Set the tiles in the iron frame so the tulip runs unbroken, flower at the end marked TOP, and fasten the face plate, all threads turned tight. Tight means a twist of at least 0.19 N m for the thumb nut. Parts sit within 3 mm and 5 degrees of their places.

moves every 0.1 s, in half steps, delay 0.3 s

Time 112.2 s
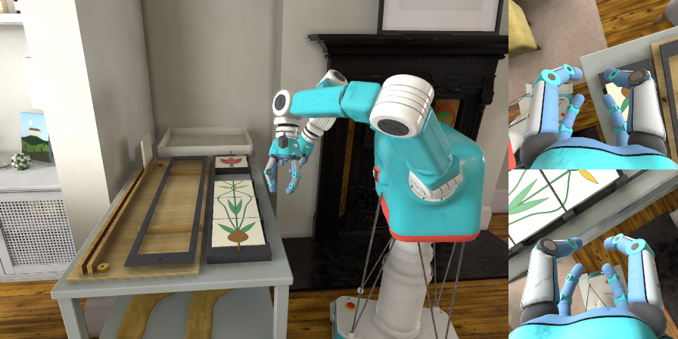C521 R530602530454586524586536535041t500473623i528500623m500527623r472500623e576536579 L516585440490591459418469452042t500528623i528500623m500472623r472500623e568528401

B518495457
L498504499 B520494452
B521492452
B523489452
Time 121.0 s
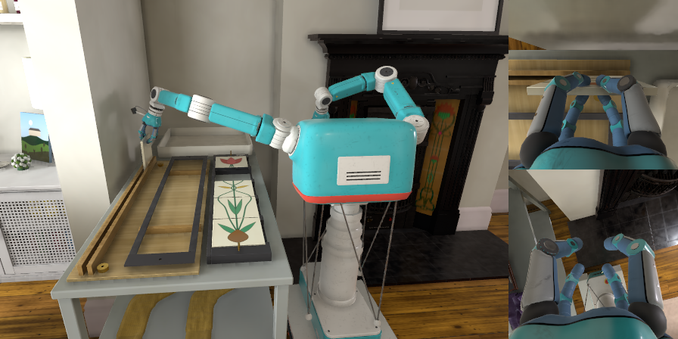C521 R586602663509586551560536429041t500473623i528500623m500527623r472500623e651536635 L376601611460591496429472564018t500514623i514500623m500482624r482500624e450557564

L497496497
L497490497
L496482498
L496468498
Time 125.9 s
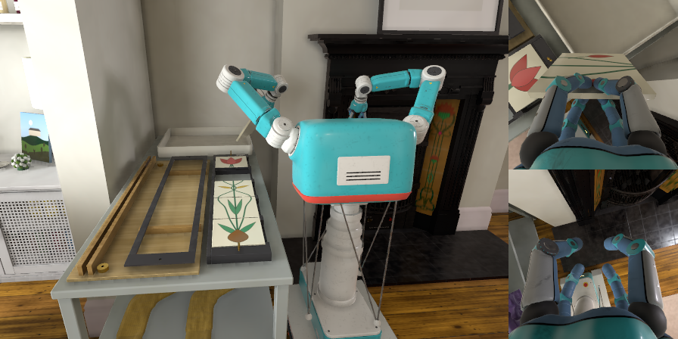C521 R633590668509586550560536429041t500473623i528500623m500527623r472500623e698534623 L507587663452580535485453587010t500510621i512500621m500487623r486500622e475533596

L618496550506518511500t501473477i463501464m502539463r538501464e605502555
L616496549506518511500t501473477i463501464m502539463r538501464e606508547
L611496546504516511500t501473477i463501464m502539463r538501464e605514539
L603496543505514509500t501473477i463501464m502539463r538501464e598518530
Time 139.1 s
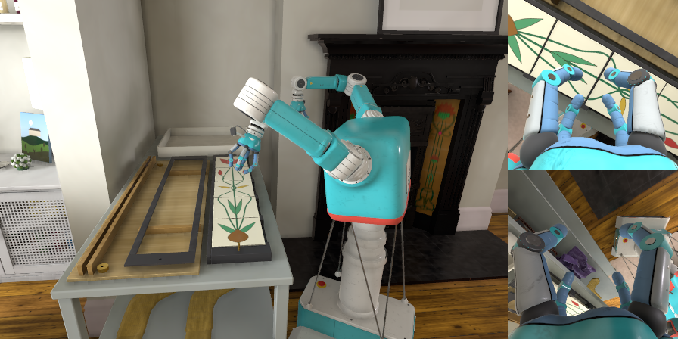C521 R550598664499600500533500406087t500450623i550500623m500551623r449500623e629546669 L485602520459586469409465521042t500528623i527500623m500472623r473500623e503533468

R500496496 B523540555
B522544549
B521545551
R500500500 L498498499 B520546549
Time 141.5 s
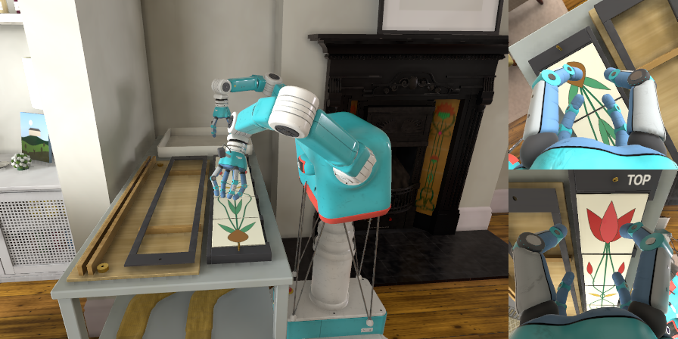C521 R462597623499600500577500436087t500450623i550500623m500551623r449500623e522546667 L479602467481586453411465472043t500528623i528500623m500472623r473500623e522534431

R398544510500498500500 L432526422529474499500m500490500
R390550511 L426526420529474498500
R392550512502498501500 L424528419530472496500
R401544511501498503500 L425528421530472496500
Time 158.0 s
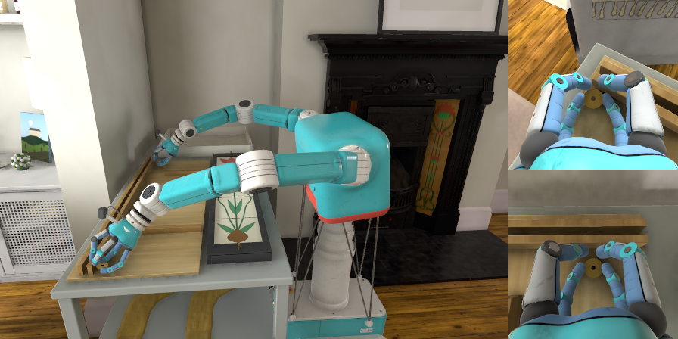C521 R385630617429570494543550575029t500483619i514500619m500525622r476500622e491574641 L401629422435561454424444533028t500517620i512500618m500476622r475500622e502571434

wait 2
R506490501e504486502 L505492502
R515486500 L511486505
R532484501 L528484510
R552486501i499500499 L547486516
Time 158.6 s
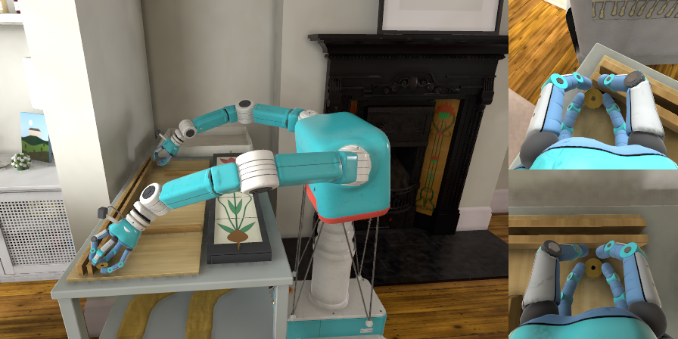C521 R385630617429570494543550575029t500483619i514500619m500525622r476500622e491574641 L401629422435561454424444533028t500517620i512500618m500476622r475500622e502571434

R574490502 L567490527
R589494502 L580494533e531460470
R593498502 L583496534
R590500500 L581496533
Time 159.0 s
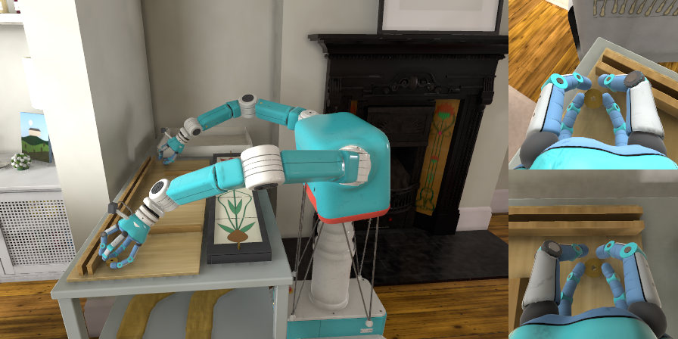C521 R394627617429570494543550575029t500483619i514500618m500525622r476500622e494568646 L408627425435561454424444533028t500517620i512500618m500476622r475500622e505566430

R572502499 L570502529
R552506501t500500501i501500501r512500496 L553504523
R529506499t500496501i505500502m500493497r507500497 L531506514
R512504499t500489503i513500504m500502500r498500500 L515506506r512500495
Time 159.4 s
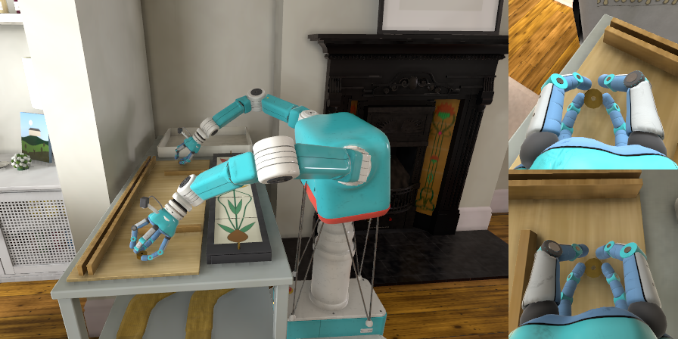C521 R413627618429570494543550575029t500483619i514500618m500525622r476500622e504563659 L425627433435561454424444533028t500517620i512500618m500476622r475500622e512559423

Rt500486503i518500504m500508501r491500501 L508504501t500504501i505500502m500507497r507500497
Rt500489502i515500503m500508500r491500501 Lt500511503i514500504m500498500r498500500
R502496501r492500501 Lt500514504i520500505m500491501r492500501
Rm500503500r496500500 L500496500t500511502m500491500r492500500
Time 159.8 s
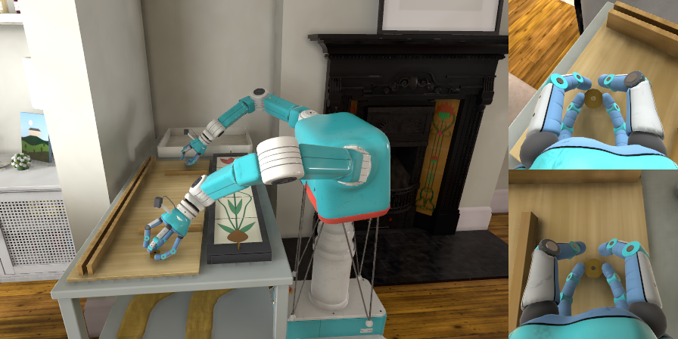C521 R418629618429570494543550575038t500476622i521500621m500527623r474500622e508563663 L431629435435561454424444533028t500518620i512500618m500476622r475500622e515559420

Rr499500500 Lt500506501m500492501r493500501
Lm500497500r497500500
Li502500500
hold
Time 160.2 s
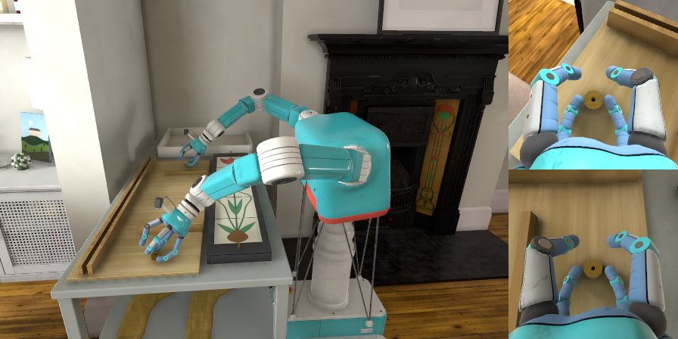C521 R418629618429570494543550575052t500467623i533500623m500533623r466500623e508563663 L431629435435561454424444533049t500532623i530500623m500469623r468500623e515559420

R502490501 L502494501
R503484499 L502490501
R503476499501500494500 L503480499501500498500
R503472499500504485500t500503500i496500500m500496500r504500500 L503474499504498495500t500496500i496500500m500504500r504500500e505480502
R503470499497508472500t500504500r505500500 L502470501514496489500t500496499i495500499m500504499r504500499
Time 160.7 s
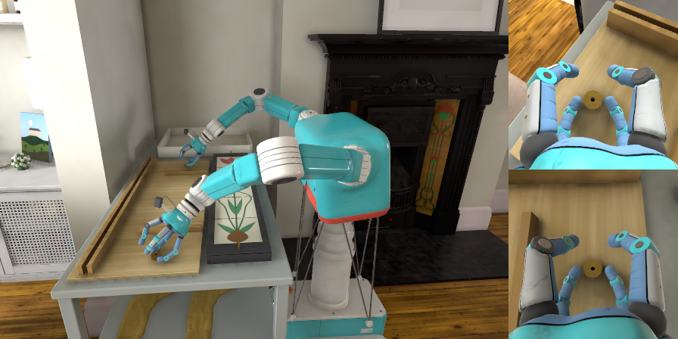C521 R418628618429570494543550575053t500467623i533500623m500534623r466500623e508563663 L431628435435561454424444533052t500533623i533500623m500467623r467500623e515559420

R503476499496512459500t500500501i499500500m500499500r501500500 L504472502522494479500t500493498i490500498m500510498r510500498
R503484497497514446500t500504499i494500498m500494498r506500498 L504480502532490468500t500499500i499500500m500501500r501500500
R505488493496516439500t500502500i499500500m500498500r502500500 L502488505539488460500t500496499i495500499m500505499r505500499
R507492494496518439500t500504499i496500499m500496499r505500499 L501492507543486458500t500501501i502500501m500498501r498500501
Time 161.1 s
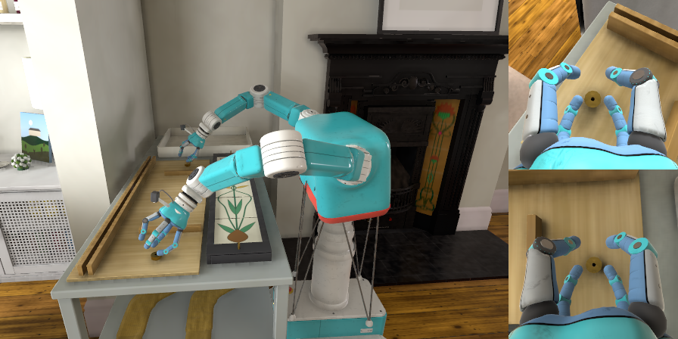C521 R418623618441580495554544572047t500470623i530500623m500531623r470500623e507559660 L432624435441568457420447527046t500529623i530500623m500470623r470500623e516555420

R507494494498518445500t500500501i501500501m500501501r499500501 L504494506542484455500r499500501
R504494495502514455500m500501501 L505494504539484456500t500502501
R503496497503510469500m500501501 L504496506536486459500
R504496500501506483500 L505496504528488466500
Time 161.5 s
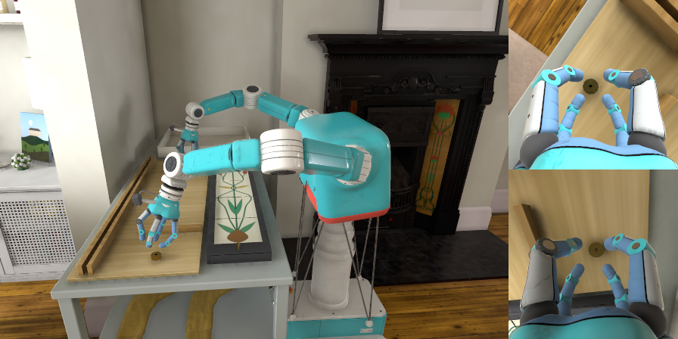C521 R420622617480598498576517563041t500473623i527500622m500528622r473500622e498558648 L432622436468591476405468506040t500527623i526500622m500473622r473500622e515554422

L503496503519492476500
L502494501510496487500
L502496501
hold
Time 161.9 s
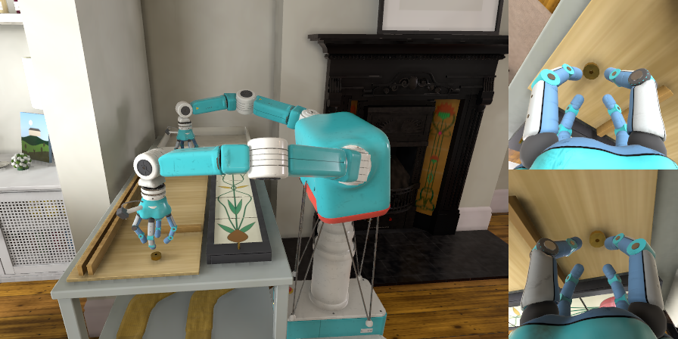C521 R421622616500600500581500558043t500472624i528500623m500529623r472500623e491562636 L434622438496600497400496492043t500528623i528500623m500472623r472500623e508560428

hold
R500506504t500502500i499500500m500499500r501500500 L500506496t500499500i499500500m500501500r501500500
R499514506t500501500 L499514493t500495498i494500498m500506498r506500498
R499524508502502501500m500499500 L500524491t500499500i499500500m500500501r501500500
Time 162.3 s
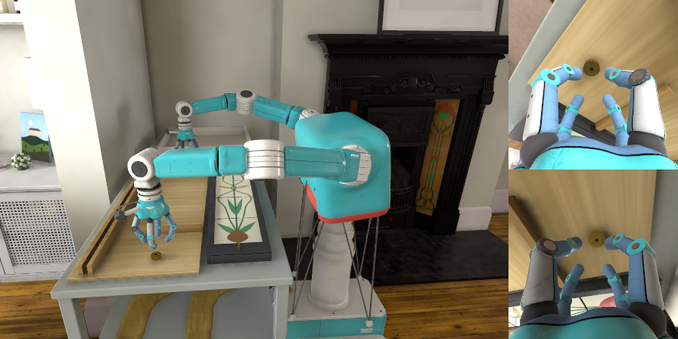C521 R421622616500600500581500558043t500472624i528500623m500529623r472500623e491562636 L434622438500600500400500491043t500528623i528500623m500472623r472500623e506562430

R499528508 L499528493m500500501
R500530504 L500528496
R499526502 L501526498
R501520498 L503520499
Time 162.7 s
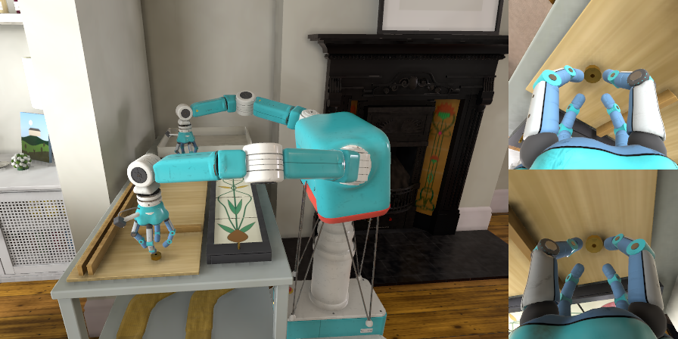C521 R421626618500600501582500557041t500473624i528500623m500528623r472500623e490564637 L433626437500600500400500491039t500526623i525500622m500474623r474500623e505564430

R503514499t500505499i496500500m500496500r504500500 L503514499t500496500i496500500m500505500r504500500
R503506499t500506499m500495500r505500500 L502506501t500495500m500506500r505500500
R502500501500502500500t500506500i496500500m500495500r505500500 Lt500495500i495500500m500506500r505500500
Rt500504500i495500500m500495500r505500500 Lt500495500i495500500m500506499r505500500
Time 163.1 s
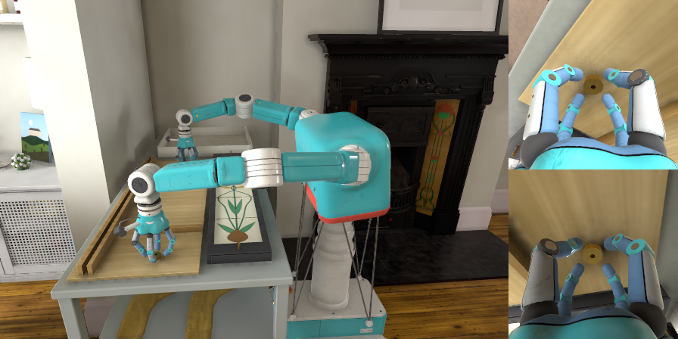C521 R420632618500600501582500557041t500473624i527500623m500528623r473500623e490567637 L433632436500600500400500491040t500527623i527500623m500473623r473500623e505567430

R502496501500500500500t500504500m500495500r505500500 Lt500495500i495500500m500506499r505500500
R502496501500498500500t500505500i495500500m500495500r505500500 Lt500495500i495500500m500506500r505500500
Rt500505500i495500500m500495500r505500500 Lt500500499i495500500m500501500r505500500
Rt500499500i495500500m500499500r500500499 Lt500496498i495500498m500506497r505500498
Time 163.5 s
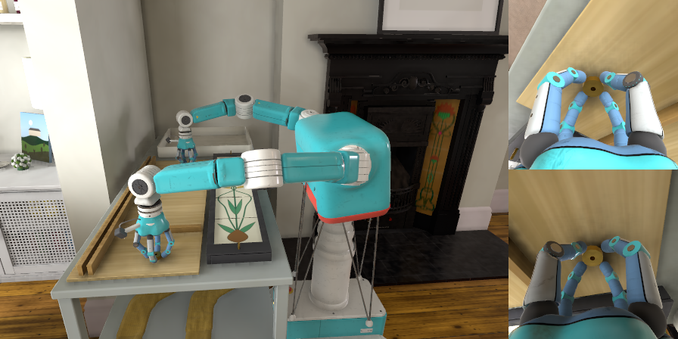C521 R420633618500600501582500557028t500480623i522500623m500522623r478500623e490568637 L433633436500600500400500491027t500520623i521500623m500480623r479500623e505568430

Rt500501499i499500500m500497499r502500499 Lt500489495i486500493m500515492r514500493
Rt500509496i491500496m500488495r512500495 Lt500483492i478500487m500523487r522500487
Rt500515493i483500491m500480490r521500490 Lt500483491i477500486m500524486r523500486
R503498499 Li478500487
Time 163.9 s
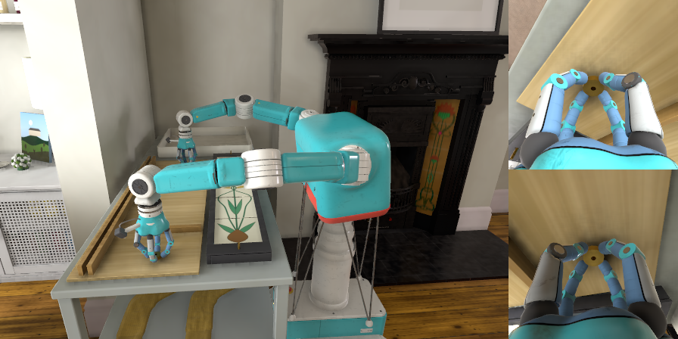C521 R420633618500600501582500558026t500481624i518500624m500520624r480500624e490568637 L433633436500600500400500491024t500519623i519500623m500482623r481500624e505568430

R501498498r518500491 Lr522500487
hold
hold
hold
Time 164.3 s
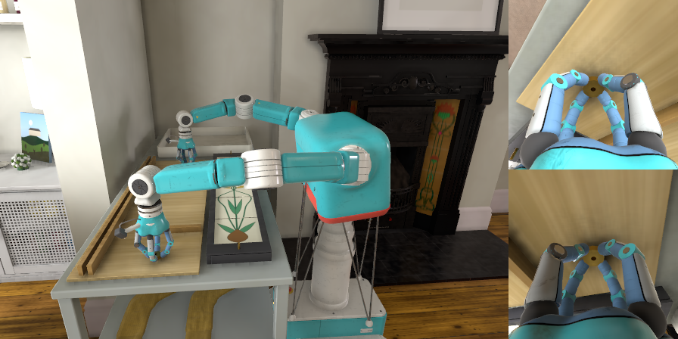C521 R421633618500600501582500558021t500483623i517500623m500518623r482500623e490568637 L433633436500600500400500491021t500517623i517500622m500483622r483500622e505568430

R502490501 L502490501
R502482501 L503482499500498500500
R504468502500498500500 L504470500500496500500
R507460503500490500500 L509460500500492500500
R518456508500474500500 L523456501500478500500
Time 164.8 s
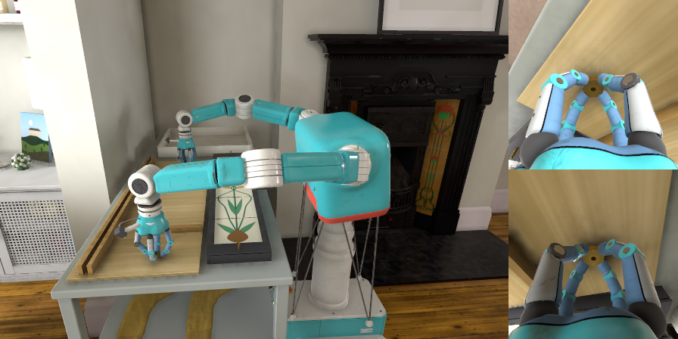C521 R420632618500600501582500558021t500483623i517500623m500518623r482500623e490568637 L433632436500600500400500490021t500517623i517500622m500483622r483500622e505567430

R530460515500456500500e521468531 L542458503500460500500
R542468523500436500500 L562466503500440500500
R552478527500420500500 L578474506500424500500e558454451
R556484531500410500500i483500491m500481490r518500491 L586480507500414500500e565456452
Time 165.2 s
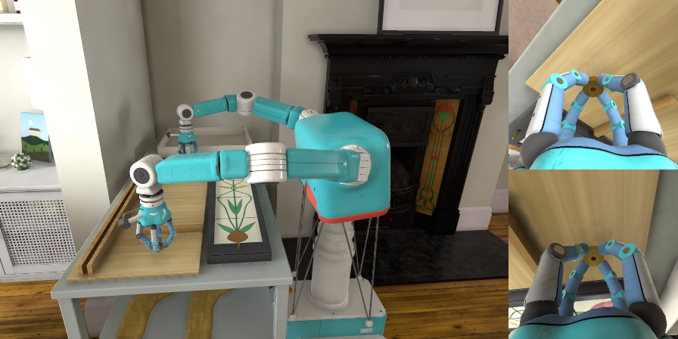C521 R423624619500600501573499568021t500483623i517500623m500518623r482500623e491564639 L436624436500600500402500478021t500517623i517500622m500483622r483500622e507563428

R560486533500406500500t500515492i481500489m500479488r521500489 L591482507500408500500e568464454
R560486533500404500500t500516491i479500487m500476486r523500487 L592484505500406500500e569470458
R558486532500404500500t500517491i478500487r524500487 L593486506501406498500
R558486532500406500500 L591484507503408499500
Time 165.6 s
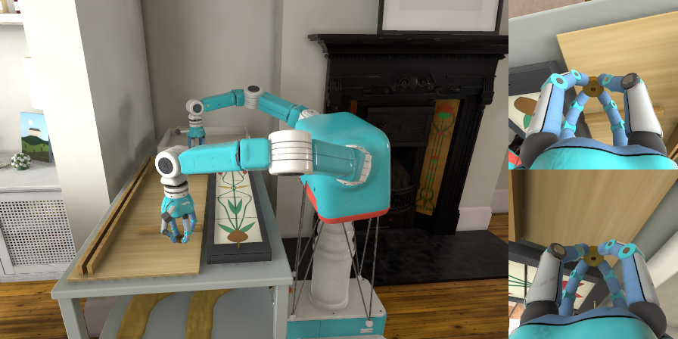C521 R434620625500600501521499598021t500483623i517500623m500518623r482500623e499559650 L453619438500600499430499428021t500517623i517500622m500483622r483500622e520553418

R560488533500406500500 L591484507500408500500
R560486533500404500500 L587484505500412500500
R558486532500404500500e553496538 L578484506501420498500
R559486530500406500500e553494534 L564488504501434498500
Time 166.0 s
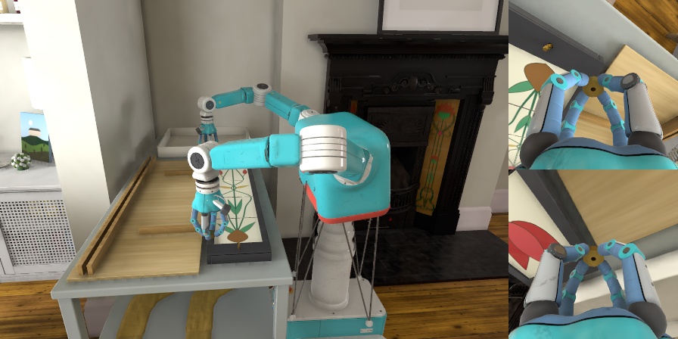C521 R446618632500600500451499587021t500484623i517500622m500518623r482500623e510557662 L473617439500600500492500400021t500517623i517500622m500483622r483500622e535548409

R559486530500406500500e555496533 L547492503501452498500
R556488531502410501500e556500531 L525494502500474500500
R551488529502416501500e550498524
R541490522501432498500
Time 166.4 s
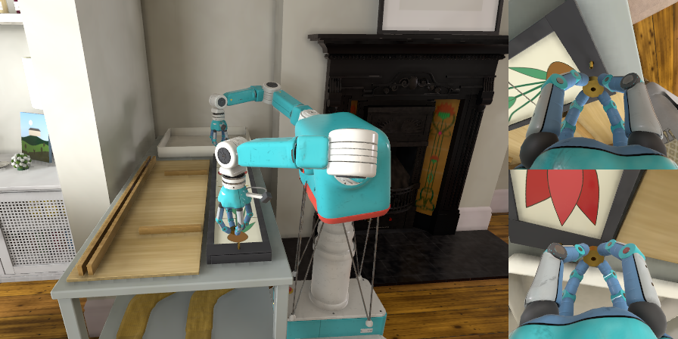C521 R459616639500600500406500534021t500484623i517500622m500518623r482500623e522557671 L488614440500600500545500411021t500517622i517500622m500483622r483500622e548549403

R530492515501452498500
R516494509500474500500t500514493i482499490m499479489r521499489
R505496502t500512494i485499492m499482491r517499491
Rm499482491r517499491
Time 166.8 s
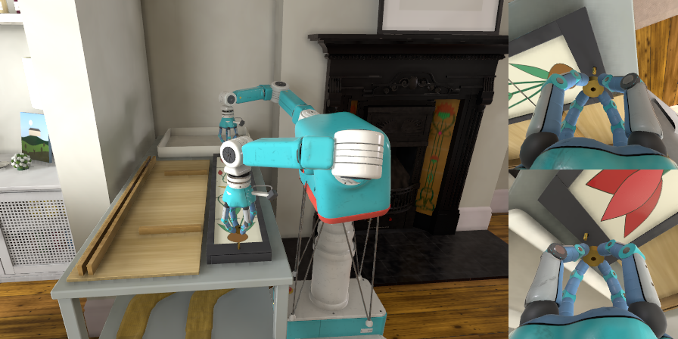C521 R469614645500600500402500479021t500484623i517500622m500518623r482500623e533556677 L490614440500600500552500414021t500517622i517500622m500483622r483500622e551549402

Ri485499492m499482491r517499491
R502500501i485499492m499482491r517499491 L503498499
R505508502 L503508499
R510518502 L505518498
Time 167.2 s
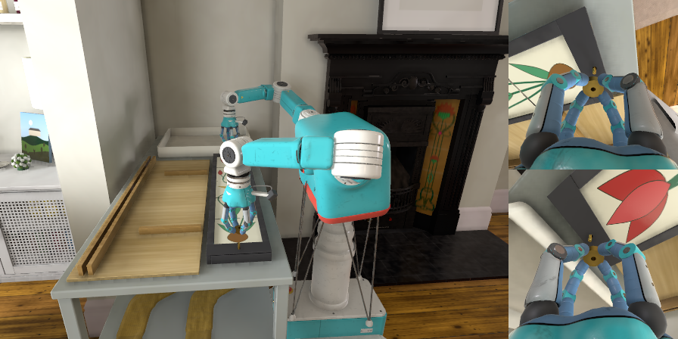C521 R470614645500600500404500472021t500483623i517500622m500518623r482500623e535556678 L490614440500600500551500414021t500517622i517500622m500483622r483500622e550549402

R510524502 L506522496
R510524502 L504522495
R505518502 L501516498
R501510503 L497508501
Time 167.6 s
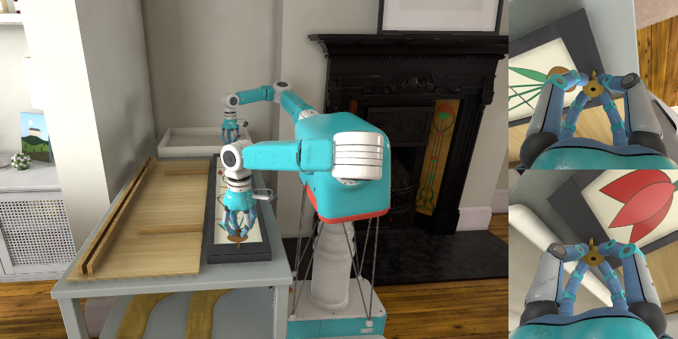C521 R471617646500600500404500472021t500483623i517500622m500518623r482500623e535557678 L490617440500600500551500414021t500517622i517500622m500483622r483500622e550549402

R497504503 L497504501
R495502502 L497504501
R497502501 L497504501
R497502501 L497502501
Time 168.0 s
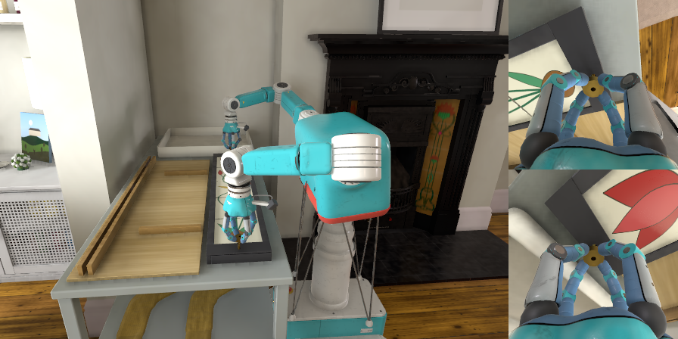C521 R472621646500600500404500472021t500483623i517500622m500518623r482500623e536558679 L490620440500600500551500414021t500517622i517500622m500483622r483500622e550550401

R499504502 L497502501
R499504502 L499502502
R500504500t500513494i484499492m499481491r519499491 L500504500
R501504498t500514493i482499491m499480489r520499489 L502504501
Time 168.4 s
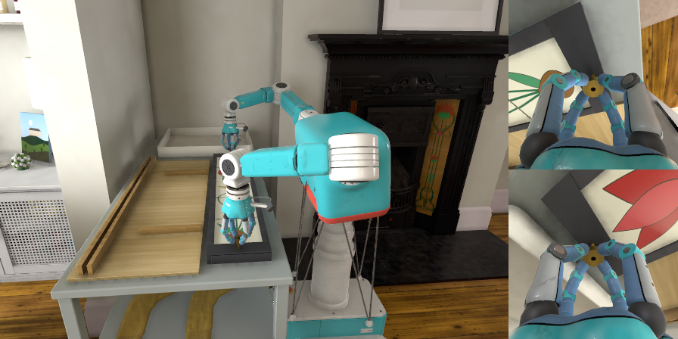C521 R471622646500600500404500472021t500483623i517500622m500518623r482500623e535558678 L489622440500600500551500414021t500517622i517500622m500483622r483500622e549550402

R502504501t500516492i480499490m499478488r522499488 L503504499
R502504501i479499489m499477487r523499487 L503504499
R500502500i479499489m499477487r523499487
Rt500516491i479499488m499477487r523499487
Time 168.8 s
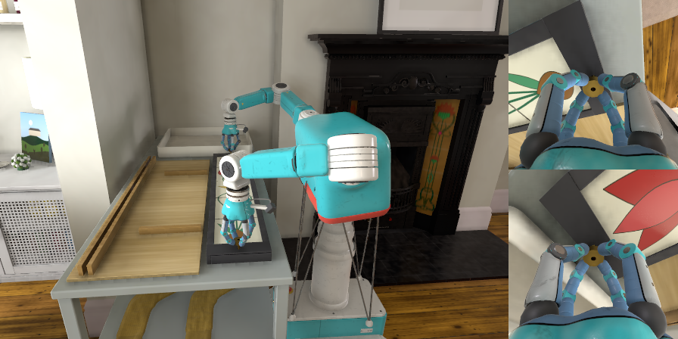C521 R471623646500600500404500472021t500483623i517500622m500518623r482500623e535558678 L489623440500600500551500414021t500517622i517500622m500483622r483500622e548551402

Ri479499488m499477487r523499487
Rt500517491i478499488m499476486r524499486
Ri478499487m499476486r524499486 L500498500
R502502501i478499487m499476486r524499486 L500502500
R502506501i478499487m499476486r524499486 L500506500
R500506500i478499488m499476486r524499486 L502506501
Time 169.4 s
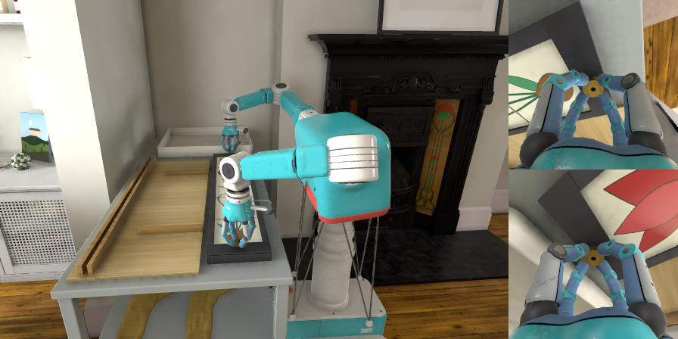C521 R471624646500600500404500472021t500484623i517500622m500518623r483500623e535559678 L490624440500600500551500414021t500517622i517500622m500483622r483500622e548551402

R500504500500508500500i478499488m499476486r524499486 L502504501500508500500
R500502500500548500500t500515492i480499489m499478488r521499488 L500500500500548500500e499496502
R498502499500594500500t500517491i478499487m499476486r524499486 L500500500500592500500
R498500499498616499500i478499487m499476486r524499486 L500500500500614500500
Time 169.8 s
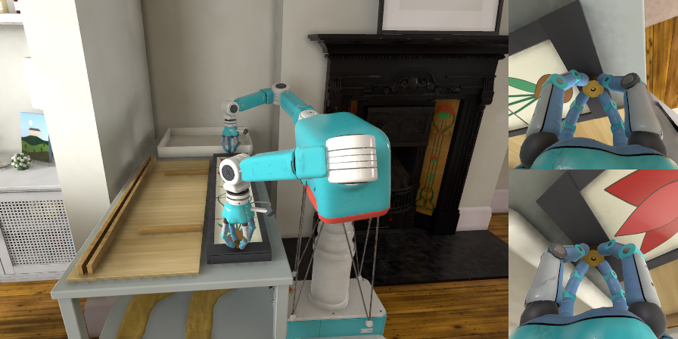C521 R471626646500600500404500472021t500484623i517500622m500518623r483500623e535559679 L489625440500600500551500414021t500517622i517500622m500483622r483500622e548551402

R498500499498620499500i478499487m499476486r524499486 L500500500500618500500
R497502501500620500500i478499487m499476486r524499486e499494497 L500500500500618500500e500500500
R497502501500620500500i478498487m499476486r524498486 L500500500500618500500
R497500501500620500500i478498487m499476486r524498486 L500500500500618500500
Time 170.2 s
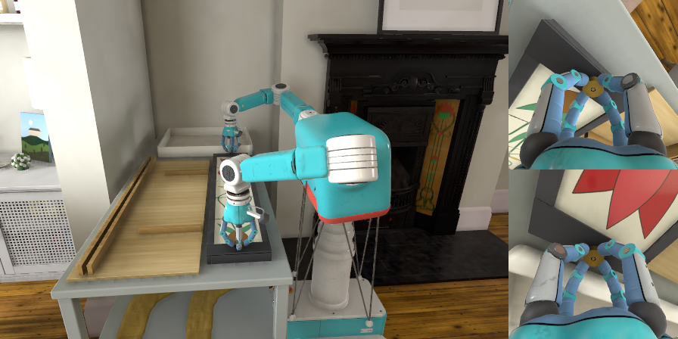C521 R471626646500600500404500528021t500484623i517500622m500518623r483500623e534559678 L489626440500600500497500400021t500517622i517500622m500483622r483500622e548551402

R497500501498620499500i479498487m499476486r524498486 L500500500500616500500
R497502501500622500500i479498487m499476486r524498486 L500500500500616500500e500500500
R497500503500622500500i479498488m499476486r524498486 L500500500500618500500
R497500503500620500500i479498488m499476486r524498486 L500500500500618500500
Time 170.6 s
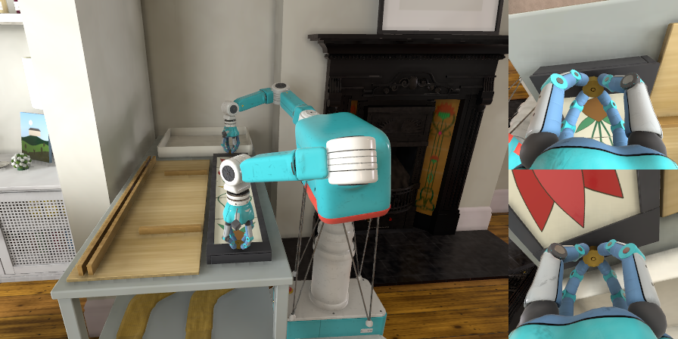C521 R471626646500600500461500592021t500484623i517500622m500518623r483500623e534559678 L489626440500600500421500439021t500517622i517500622m500483622r483500622e548552401

R498502504500620500500i479498488m499476486r524498486e499492497 L500500500500618500500
R498502504500620500500i479498489m499476487r524498486 L500500500500618500500
R498500504500622500500i479498489m499476487r524498486 L500500500500618500500
R498500504500622500500i479498488m499476486r524498486 L500500500500618500500e500500500
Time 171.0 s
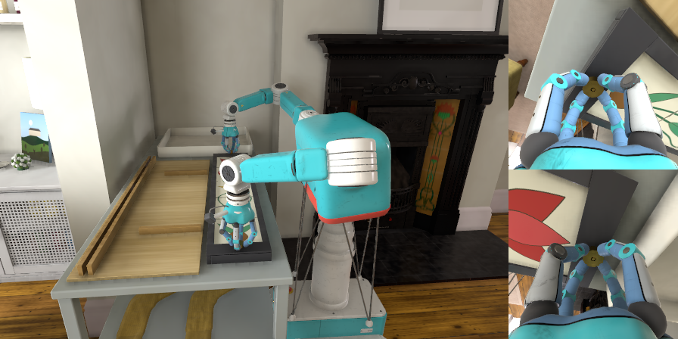C521 R471626646501600500547500588021t500484623i516500622m500518623r482500623e534559678 L489626440500600500402500522021t500517622i517500622m500483622r483500622e548553401

R500502504500620500500i479498488m499476486r524498486 L500500500500618500500
R500502504500620500500i479498488m499476486r524498486 L500500500500618500500
R500502504500622500500i479498488m499476486r524498486 L500500500500618500500
R501502503501622498500i479498488m499476486r524498486 L500500500500616500500e500500500
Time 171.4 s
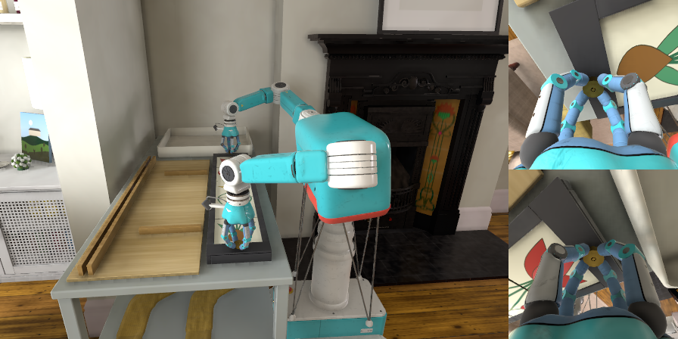C521 R471626646500600500598500519021t500484623i517500622m500518623r482500623e534558678 L489626440500600500454500589021t500517622i517500622m500483622r483500622e548553401

R501502503499620497500i479498488m499476486r524498486 L500500500500616500500
R501502503498620499500i479498488m499476486r524498486 L500500500500618500500
R501502503500622500500i479498488m499476486r524498486e501494498 L500500500500618500500
R502502501501622498500i479498488m499476486r524498486 L500500500500618500500
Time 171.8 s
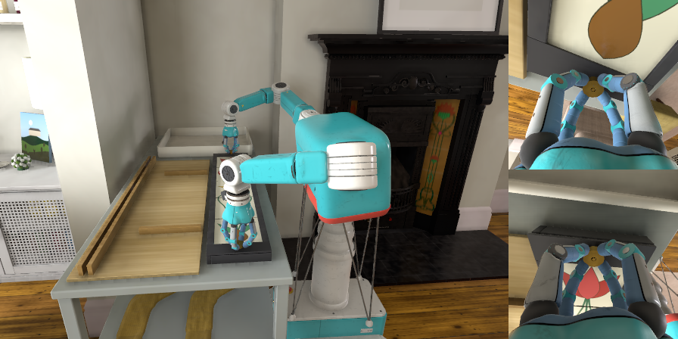C521 R471626647500600500576500435021t500484623i517500622m500518623r482500623e534558678 L489626440500600500539500592021t500517622i517500622m500483622r483500622e548554401

R502502501499620497500i479498488m499476486r524498486 L500500500500618500500e500500500
R502502501498620499500i479498488m499476486r524498486 L500500500500618500500
R500502500500612500500i479498488m499476486r524498486 L500500500500610500500
R500502500500572500500i479498488m499476486r524498486 L500500500500568500500
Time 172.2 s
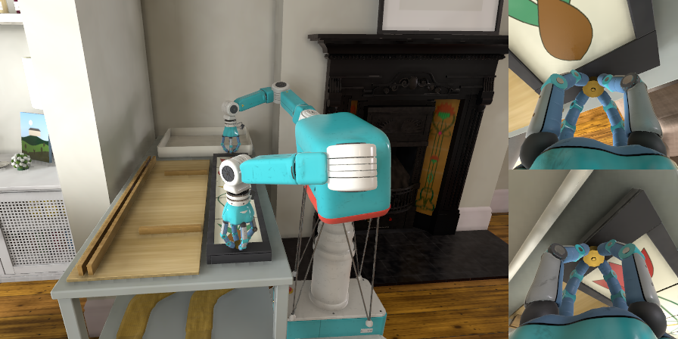C521 R471626647500600500498500400021t500484623i517500622m500518623r483500623e534557678 L489626440500600500596500528021t500517622i517500622m500483622r483500622e548555400

Ri478498488m499476486r524498486 L500500500500524500500
Ri478498488m499476486r524498486
Ri478498488m499476486r524498486 L500500500500500500500
Ri478498488m499476486r524498486
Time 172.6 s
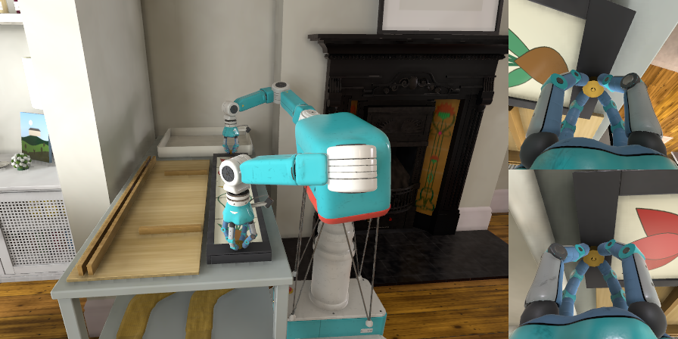C521 R471626647500600500431500427021t500484623i517500622m500518623r483500623e535557678 L489626440500600500590500457021t500517622i517500622m500483622r483500622e548555400

Rt500513493i483499491m499481490r518499490 Lt500488494i483500491m500518490r517500491
Rt500504498i494499497m500493497r507499497 Lt500496499i494500498m500506498r506500498
Rt500499500i501500500m500501500r499500500 L500500500500496500500t500501500i501500500m500499500r499500500
R500502500501498498500t500498500i502500500m500502500r498500500 Lt500502500i502500500m500498500r498500500
R500502500501490498500t500497500i503500500m500503500r497500500 L500500500500488500500t500503500i503500500m500497500r497500500
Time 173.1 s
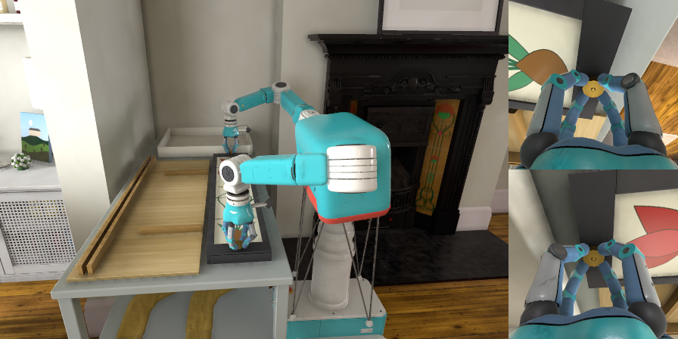C521 R471626647500600500430500428021t500484623i517500622m500518623r483500623e535557678 L489626440500600500589500455021t500517623i517500622m500483622r483500622e548555400

R500500500500448500500t500496500i503500500m500504500r496500500 L500500500500448500500t500504500i504500500m500496500r496500500
R502496501499404502500t500492500i508500500m500507500r493500500e500496500 L502496501500404500500t500507500i507500500m500493500r494500500e501492503
R502496501500386500500t500494500i506500500m500505500 L503496499500384500500t500505500
R502496501500382500500 L502496501500382500500r496500500
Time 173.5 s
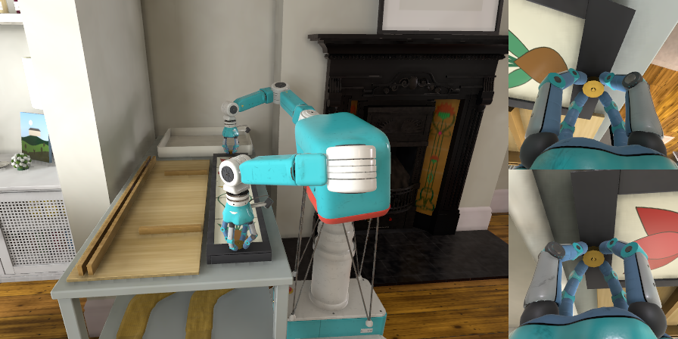C521 R471626647500600500436501423027t500480623i520500623m500521623r480500623e534557678 L489626440500600500593500463027t500521623i521500623m500480623r480500623e548555400

R500498500502380501500 L500498500500380500500
R502498501501380503500 L500498500500380500500e502494501
R503498499500380500500 L503498499500380500500
R502498501500382500500 L502496501500380500500
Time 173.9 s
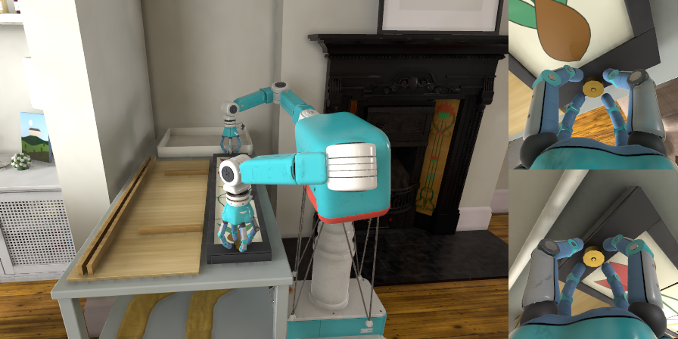C521 R471626647500600500515500401039t500474623i526500623m500526623r474500623e534557678 L489626440500600500589500545039t500526623i526500623m500474623r474500623e548554400

R500498500500382500500e499494497 L502498501500380500500
R502496501501380503500 L502498501500382500500
R501496498501380503500 L503498499500382500500e498492504
R502498501500380500500 L503498499498380499500
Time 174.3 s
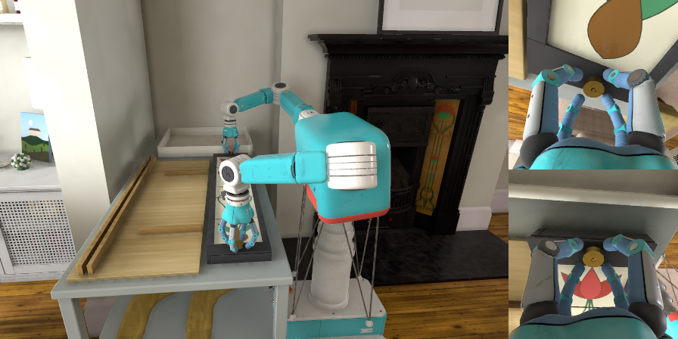C521 R471626647501600500587500450039t500474623i527500623m500526623r473500623e534558678 L489626440500600500520500598039t500526623i527500623m500473623r474500623e548554401

R500498500500380500500 L500496500500380500500
R502498501500380500500 L500498500500380500500
R503496499501380503500 L502498501500380500500
R502498501501380503500 L502498501500380500500e498494504
